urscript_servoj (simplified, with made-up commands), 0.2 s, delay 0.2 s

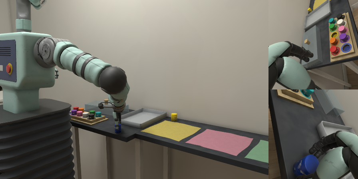R joints -1 76 -31 129 59 -42 22, 313 -275 34, -1 0 -100, 76 65 -1, 45, tips 12 10 104, 18 68 105, 4 68 105. L joints 4 48 29 137 133 -127 27, 301 311 233, 0 0 -100, -58 82 0, 81, tips 13 10 103, 18 -89 104, 3 -90 105. Torso joints 286. Base. Camera -512 -1113 429, 74 65 -18, 66 -75 -2
right: servoj([-0.0184, 1.3216, -0.5379, 2.2488, 1.0240, -0.7377, 0.3837])
right: rq_move(112)
right: set_thumb([0.012, 0.010, 0.104])
right: set_index([0.018, 0.068, 0.105])
right: set_middle([0.004, 0.068, 0.105])
left: servoj([0.0611, 0.8361, 0.5014, 2.3948, 2.3127, -2.2085, 0.4669])
left: rq_move(0)
left: set_thumb([0.013, 0.010, 0.103])
left: set_index([0.018, -0.089, 0.104])
left: set_middle([0.003, -0.090, 0.105])
set_torso([0.286])
set_base([0.000, 0.000, 0.0000])

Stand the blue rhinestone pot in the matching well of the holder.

right: servoj([-0.0185, 1.3219, -0.5371, 2.2508, 1.0234, -0.7395, 0.3859])
right: rq_move(144)
right: set_thumb([0.012, 0.015, 0.104])
right: set_index([0.018, 0.063, 0.105])
right: set_middle([0.004, 0.063, 0.105])
